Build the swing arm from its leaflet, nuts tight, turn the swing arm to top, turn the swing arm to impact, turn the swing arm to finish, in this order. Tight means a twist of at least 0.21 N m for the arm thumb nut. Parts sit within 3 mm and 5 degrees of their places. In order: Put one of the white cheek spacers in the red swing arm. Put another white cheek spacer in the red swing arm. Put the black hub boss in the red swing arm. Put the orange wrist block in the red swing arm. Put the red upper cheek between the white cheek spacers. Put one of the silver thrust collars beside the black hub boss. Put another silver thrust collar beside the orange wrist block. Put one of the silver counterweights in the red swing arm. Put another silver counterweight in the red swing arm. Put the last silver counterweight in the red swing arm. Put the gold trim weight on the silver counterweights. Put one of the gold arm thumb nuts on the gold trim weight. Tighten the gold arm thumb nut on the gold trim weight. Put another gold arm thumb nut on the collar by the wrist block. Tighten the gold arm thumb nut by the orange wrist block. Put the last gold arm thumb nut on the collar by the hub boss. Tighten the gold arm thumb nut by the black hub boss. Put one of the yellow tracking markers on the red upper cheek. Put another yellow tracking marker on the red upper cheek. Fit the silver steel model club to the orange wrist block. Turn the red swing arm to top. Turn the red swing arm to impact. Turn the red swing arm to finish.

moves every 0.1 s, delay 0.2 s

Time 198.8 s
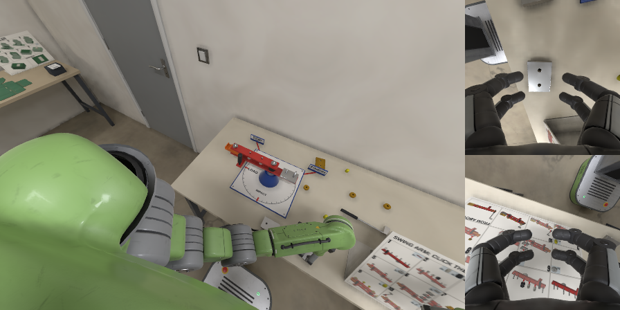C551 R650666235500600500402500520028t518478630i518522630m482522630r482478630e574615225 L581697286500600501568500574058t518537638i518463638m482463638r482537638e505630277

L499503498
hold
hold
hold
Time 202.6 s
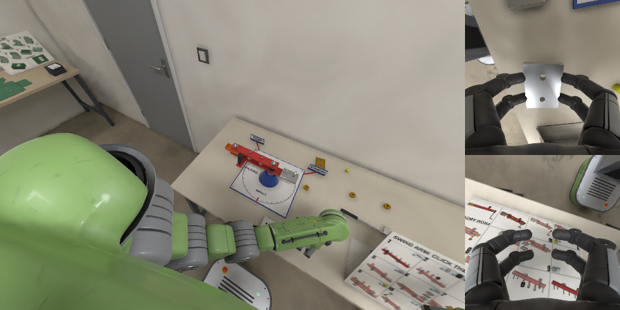C551 R650666235500600500402500520028t518478630i518522630m482522630r482478630e574615225 L582698298500600499565500576050t518533637i518468634m482468634r482533635e507628282

L497469547501497500500
L497468547500497500500
L496469547500496500500
L497469547501496500500
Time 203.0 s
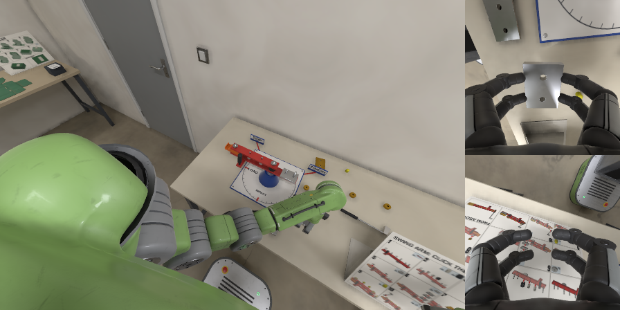C551 R650666235499600500402499520028t518478630i518522630m482522630r482478630e574615224 L581687315501600500561500579050t518533637i518468634m482468634r482533635e508625287

L496470547501497500500
L497470547500497500500
L496471547500496500500
L496473546501496500500
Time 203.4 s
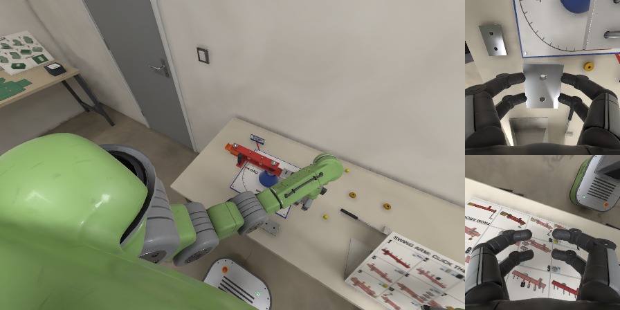C551 R650666234500600500402500520028t518478630i518522630m482522630r482478630e574615224 L580674337501600500557500582050t518533637i518468634m482468634r482533635e513616300

L496478544501497500500
L496483539501497500500
L497494527
L498502515
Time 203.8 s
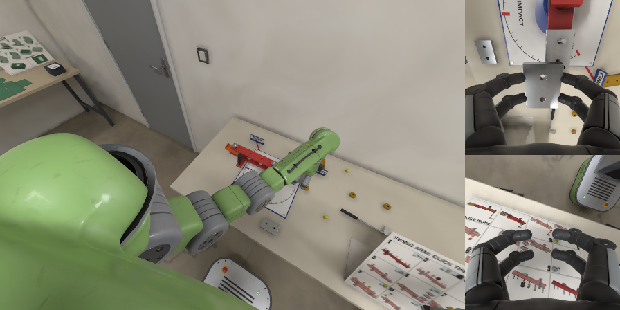C551 R650666234500600500402500520028t518478630i518522630m482522630r482478630e574615224 L579666354500600499553500585050t518533637i518468634m482468634r482533635e516609308

L498504505
L498500501
hold
hold
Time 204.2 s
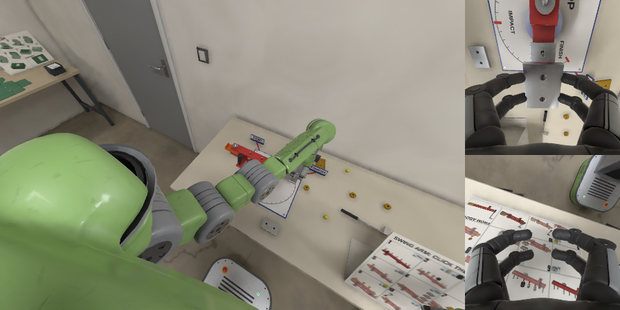C551 R650666234500600500402500520028t518478630i518522630m482522630r482478630e574615224 L578666362500600500552500586050t518533637i518468634m482468634r482533635e518605313

Lt500482492i501525491m501525491
hold
hold
hold
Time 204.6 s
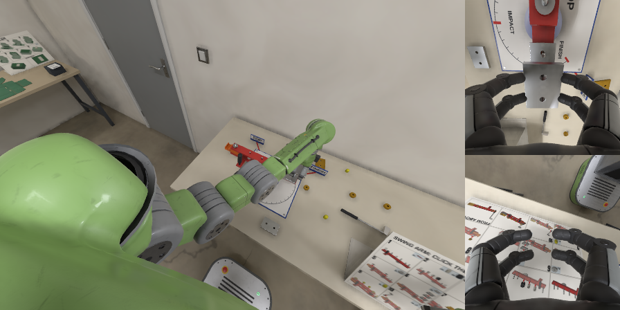C551 R650666234500600500402500520028t518478630i518522630m482522630r482478630e574615224 L578666362500600500552500586050t518533637i518468634m482468634r482533635e518605313

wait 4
L498498499
hold
hold
L498497499
hold
hold
hold
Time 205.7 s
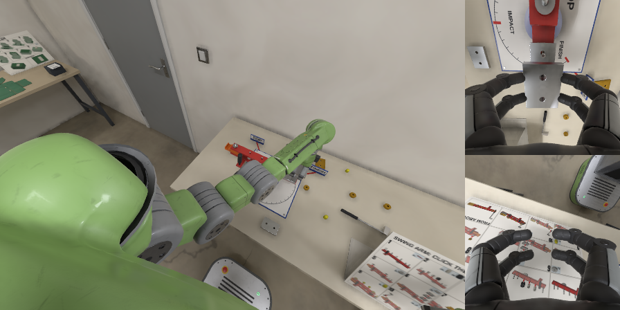C551 R650666234500600500402500520028t518478630i518522630m482522630r482478630e574615224 L578666362500600500552500586050t518533636i518467634m482467634r482533635e518605313

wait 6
L492498503
L487498506501500500500
L485501507
L487503506501500501500
L492505503
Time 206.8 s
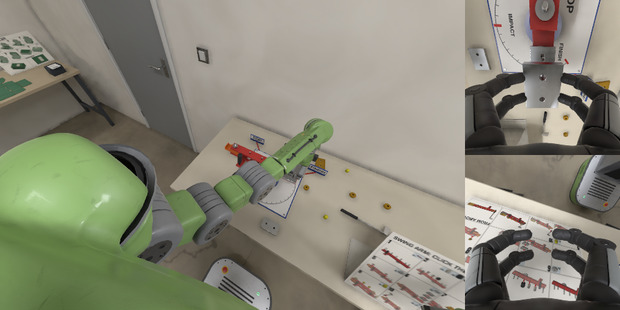C551 R650666234499600500402499520028t518478630i518522630m482522630r482478630e574615224 L575666363500600501552499586049t518533636i518467634m482467634r482533635e515607313

L497504501
L499502499
Lt500481491i501525491m501525491r501474489
hold
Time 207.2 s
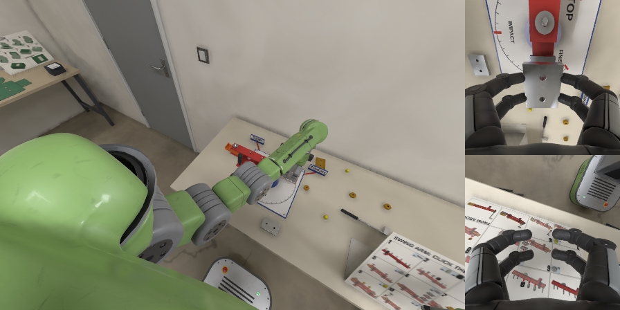C551 R650666234500600500402500520028t518478630i518522630m482522630r482478630e574615224 L573668365499600501552499586049t518533636i518467634m482467634r482533635e515608313

hold
hold
L498500500
L498502500t500482492i501526491m501526491r501474490
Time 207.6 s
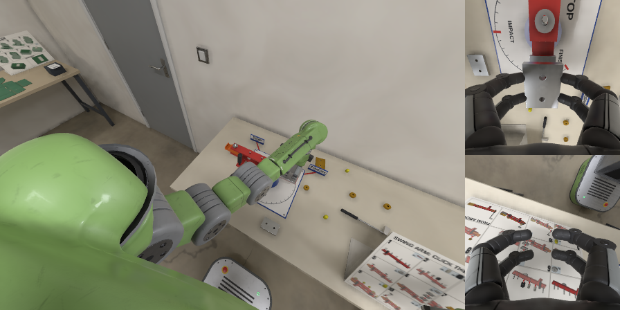C551 R650666234500600500402500520028t518478630i518522630m482522630r482478630e574615224 L573669365499600501552499586049t518532636i518467635m482467634r482533635e515608313

L498504500
L499504499501500499500
L498504499
L498503499
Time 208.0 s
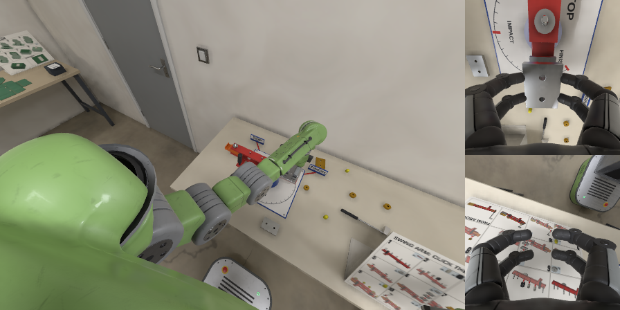C551 R650666234500600500402500520028t518478630i518522630m482522630r482478630e574615224 L573670365499600501552499586050t519532636i518467635m482467634r482532635e515608313

L498503500i501526491m501526491r501474490
L499504499i501526490m501526490r501474490
L498504499i501526490m501526490r501475490
L498503499i501527490m501526490r501475490
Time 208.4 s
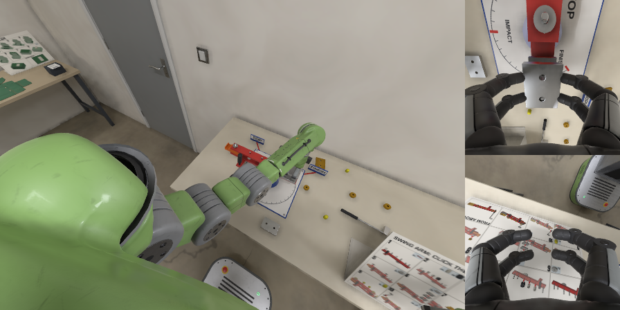C551 R650666234500600500402500520028t518478630i518522630m482522630r482478630e574615224 L573673365500600502552498586050t519532636i518467635m482467635r482532635e514610313

L498504499i501526490m501526490r501475490
L498504499i501526490m501526490r501475490
L498504499i501526490m501526490r501475490
L498504499i501526490m501526490r501475490
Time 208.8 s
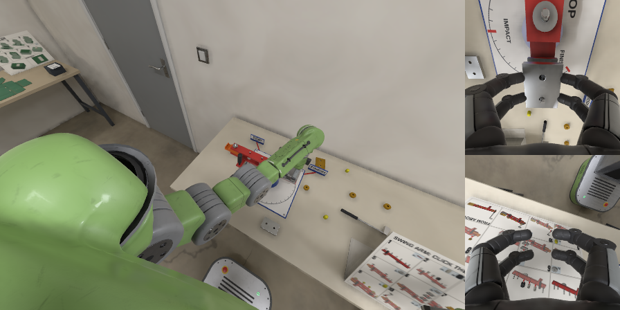C551 R650666234500600500402500520028t518478630i518522630m482522630r482478630e574615224 L573675365500600502552498586049t519532636i518467635m482467635r482532635e514610313

L498504499i501526490m501526490r501475490
L498503499i501526490m501526490r501475490
L498503499i501526490m501526490r501475490
L498504499i502526490m502526490r501475490
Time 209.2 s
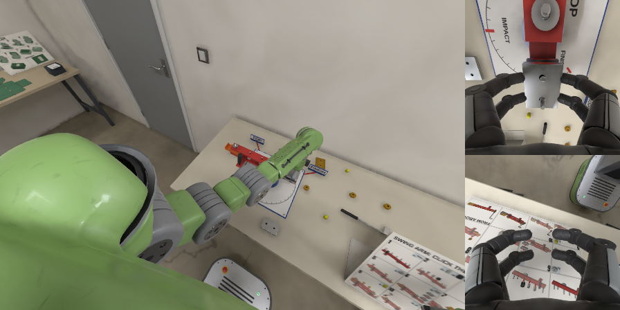C551 R650666234500600500402500520028t518478630i518522630m482522630r482478630e574615224 L573678365500600502552499586050t519532636i518467635m482467635r482532635e514610313

L498504499i502526490m502526490r502475490
L498504499i502526490m502526490r502475490
L498504499i502526490m502526490r502475490
L498504499i502526490m502526490r502475490
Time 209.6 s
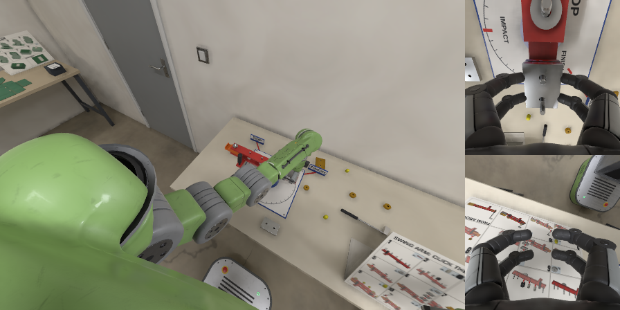C551 R650666234500600500402500520028t518478630i518522630m482522630r482478630e574615224 L573680365500600502552499586050t519532636i518467635m482467635r482532635e514611313

Li502526490m502526490r502475490
Li502526490m502526490r502475490
L498498499i502526491m502526491r502475491
Li502526491m502526491r502475491
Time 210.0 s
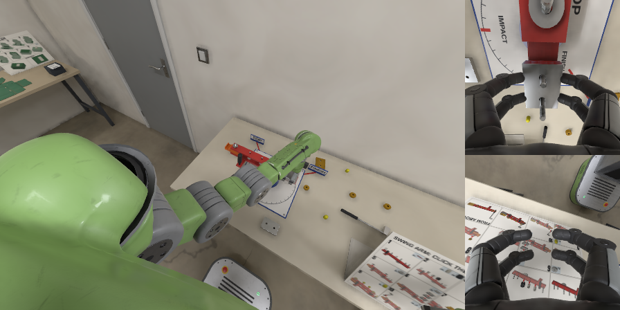C551 R650666234500600500402500520028t518478630i518522630m482522630r482478630e574615224 L573682365500600502552499586050t519532636i518467635m482467634r482532635e515611313

Li502526491m502526491r502475491
Li502526491m502526491r502475491
Li502526491m502526491r502475491
Li502526491m502526491r502475491
L498499499500500500500t500490496i501515496m501515496r501485496
Lt500499500i500502500m500502500r500498500
L498498499t500501501i500500501m500500501r500500501
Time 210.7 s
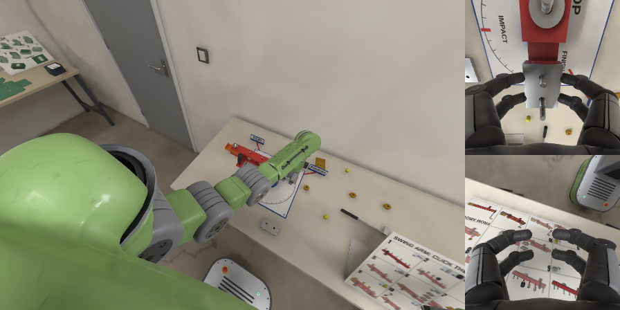C551 R650666234500600500402500520028t518478630i518522630m482522630r482478630e574615224 L573682365500600502552499586050t519532636i518467635m482467634r482533635e515611313

Lt500501502i500499503m500499503r500500503
L499497500t500500502i500499503m500499503r500500503
Lt500500502
L498492499i500500502m500500502
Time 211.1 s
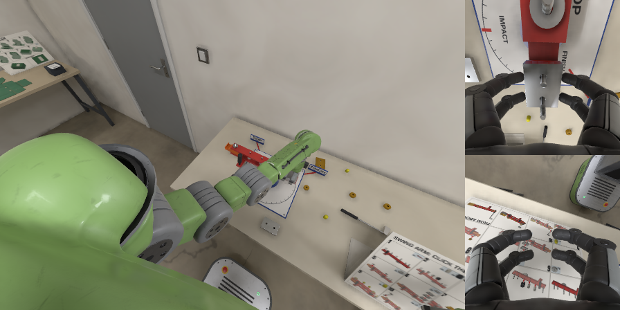C551 R650666234500600500402500520028t518478630i518522630m482522630r482478630e574615224 L573681365500600502552499586055t519535638i518465638m482465637r482535638e515610314

L497479498
L494468491
L488464478t500501500i500500499m500500499r500500499
L481474464t500502500i500499499m500499499r500501500
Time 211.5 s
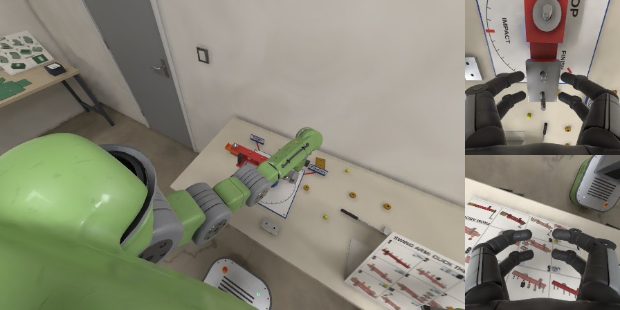C551 R650666234499600500402499520028t518478630i518522630m482522630r482478630e574615224 L573676365500600502552498586055t519535639i518464639m482464639r482535639e514610313

L477494455t500502499r500502500
L475515452498501501500m500498500r500502500
L475528453i500499500
L476533455
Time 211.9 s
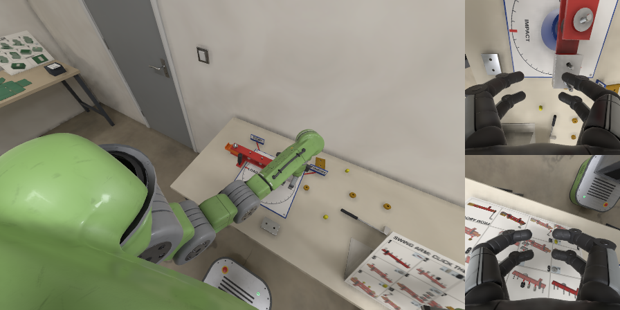C551 R650666234499600500402499520028t518478630i518522630m482522630r482478630e574615224 L565670348501600502552498585057t519537639i518464638m482464638r482536638e504620300

L477535456r500501500
L477534456
L477533456
L478532457499500500500
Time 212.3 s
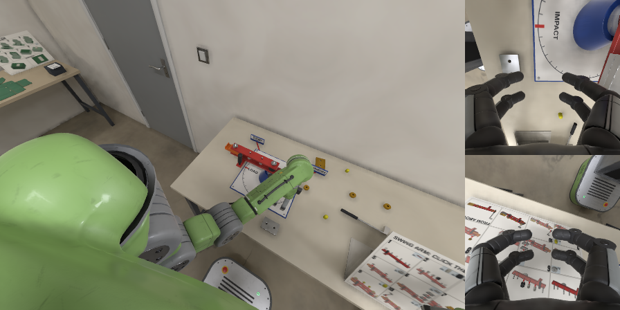C551 R650666235499600500402499520028t518478630i518522630m482522630r482478630e574615224 L556684329500600501552499585058t519537638i518463638m482463638r482537638e491629287

L480530461
L483526470
L489523481
L494517491499500500500
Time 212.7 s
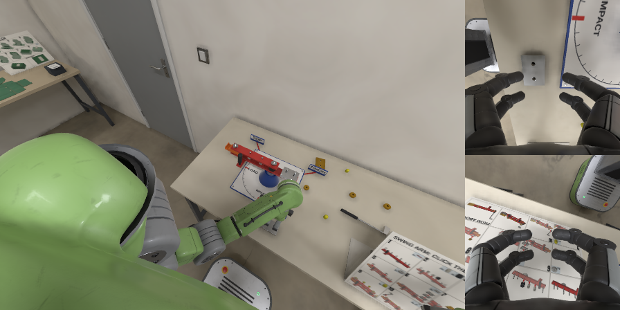C551 R650666235500600500402500520028t518478630i518522630m482522630r482478630e575615225 L549695315500600501552499585058t519537638i518463638m482463638r482537638e482634280

L498508497
hold
hold
hold
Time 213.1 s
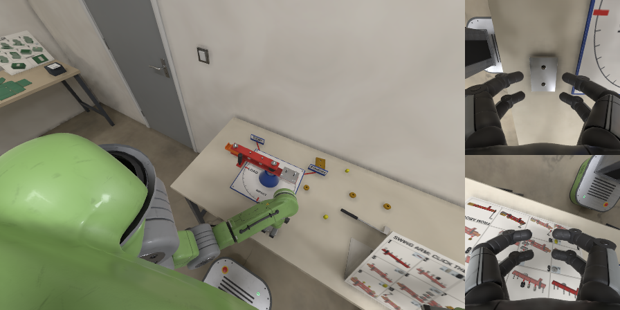C551 R650666235499600500402499520028t518478630i518522630m482522630r482478630e575615224 L547701312500600500552500585058t519537638i518463638m482463638r482537638e478636277

L499509500
L500519500500498500500
L500524500
L500522500500499499500
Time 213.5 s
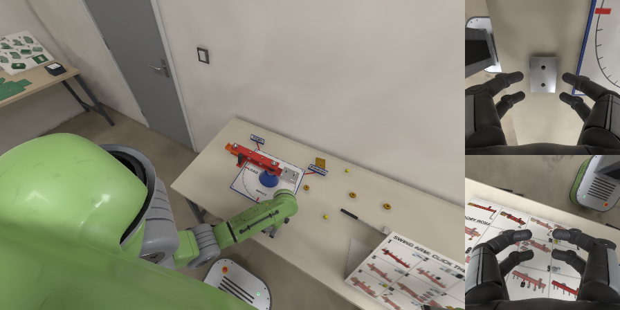C551 R650666235500600500402500520028t518478630i518522630m482522630r482478630e575615225 L547703312500600500552500585058t519537638i518463638m482463638r482537638e478636278

L499518500
L498513500
hold
L499501499
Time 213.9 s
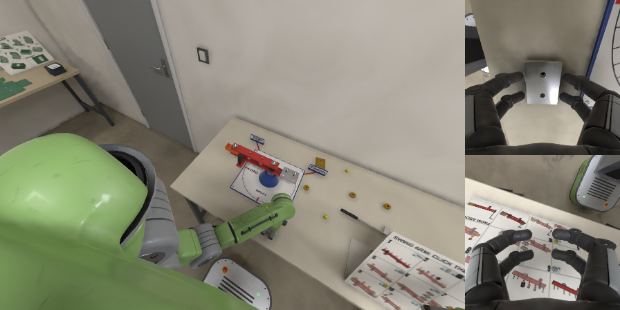C551 R650666235500600500402500520028t518478630i518522630m482522630r482478630e574615224 L547712312500600500551500586058t519537638i518463638m482463638r482537638e479637278

hold
hold
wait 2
L499500500
L499500501
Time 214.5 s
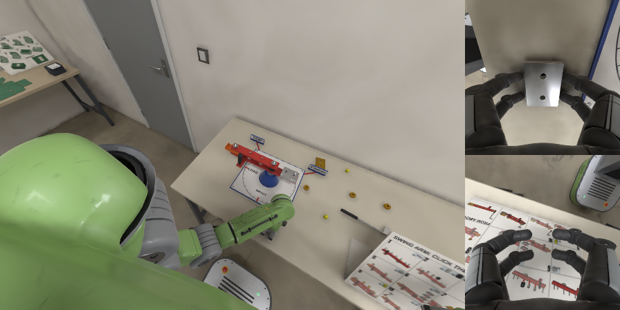C551 R650666235500600500402500520028t518478630i518522630m482522630r482478630e575615224 L548713312500600500551500586058t519537638i518463638m482463638r482537638e479638278

hold
L499500500
Li500500499
hold
L499501500t500496495i500505493m500505493r500495493
L499504500t500489493i500510493m500511493r500489493
L499504500i500507497m500511494r500489494
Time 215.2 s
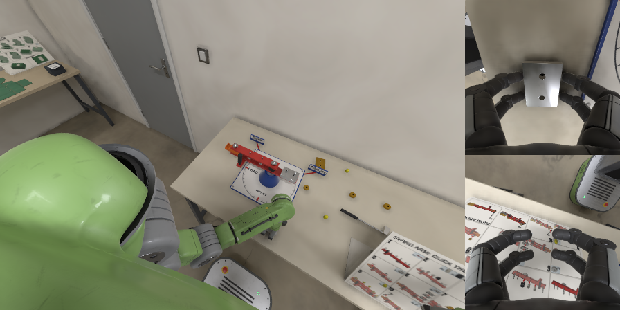C551 R650666235500600500402500520028t518478630i518522630m482522630r482478630e575615225 L548713312500600500551500586058t519537638i518463638m482463638r482537638e479638278

Lt500495500i500505500m500504500r500496500
Lt500493501i500516497m500515497r500487498
Lt500486498i500526491m500525492r500477493
Lt500483496i500528489m500528490r500474490
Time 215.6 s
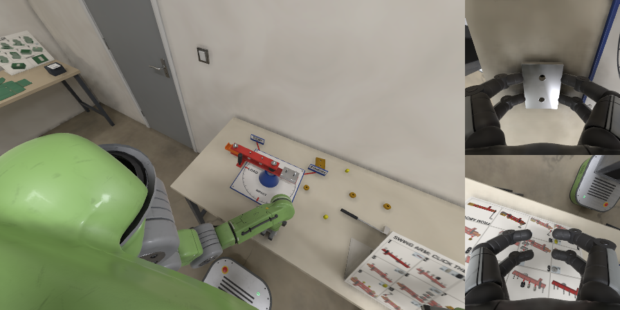C551 R650666235500600500402500520028t518478630i518522630m482522630r482478630e575615225 L548714312500600500551500586052t519533635i518465634m482465634r482533634e480638278

Li500526490m500526490
Lm500525491
L499494499
L500481501
L506466510
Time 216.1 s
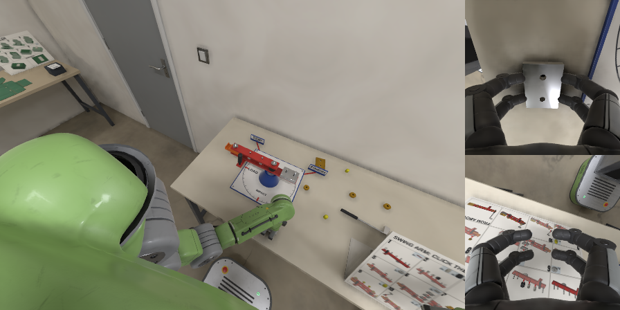C551 R650666235500600500402500520028t518478630i518522630m482522630r482478630e575615225 L548714312500600501551499586050t519533636i518467634m482468634r482533634e479638278

L514458523
L520455533
L523455537
L524457538
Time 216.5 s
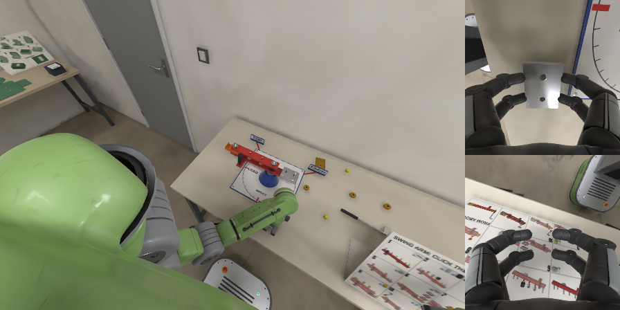C551 R650666235500600500402500520028t518478630i518522630m482522630r482478630e575615224 L550703316500600500551500586050t519533637i518468634m482468634r482533634e482635280

L523459538
L522459538t500482493
L522458538
Re501499500 L523460538500501500500e533474531
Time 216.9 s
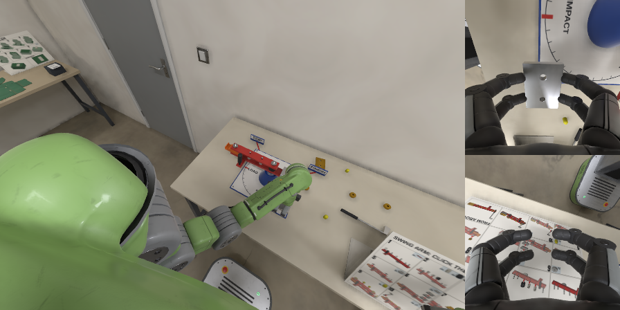C551 R650666234500600500402500520028t518478630i518522630m482522630r482478630e574615224 L561685333500600500551500586050t519533637i518468634m482468634r482533634e498625293

L524462539
L524467539
L523474538
L518486531
